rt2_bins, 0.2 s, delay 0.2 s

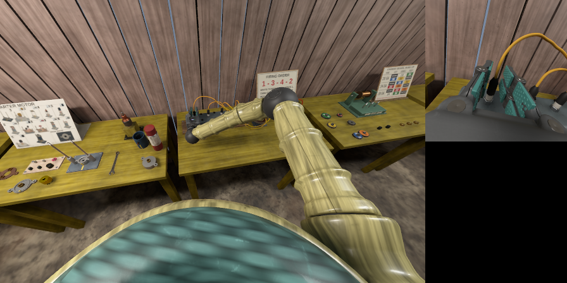R 873 258 940, 98 21 0, 21 -98 0, 25. Base. Camera 126 12 1548, 63 10 -77, 16 -99 0

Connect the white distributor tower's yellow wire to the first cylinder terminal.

0 114 125 129 128 128 128 106 128 128 128
